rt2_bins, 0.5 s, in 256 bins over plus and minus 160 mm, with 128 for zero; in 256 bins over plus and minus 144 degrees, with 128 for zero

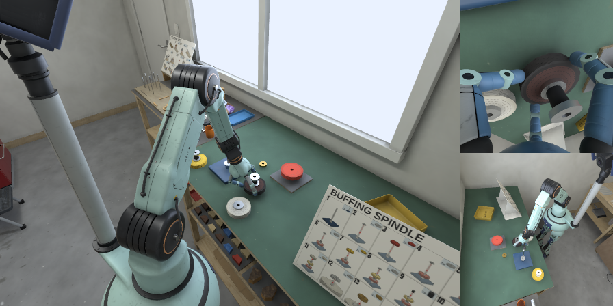R 478 87 32, 18 -25 -95, 58 -76 31, 83, tips 0 -26 133, 54 28 147, -54 28 147. Base. Camera -147 -400 824, 58 54 -61, 64 -76 -6

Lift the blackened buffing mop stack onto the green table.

0 128 128 114 128 128 128 133 128 128 128 128 128 128 128 128 128 128 128 128
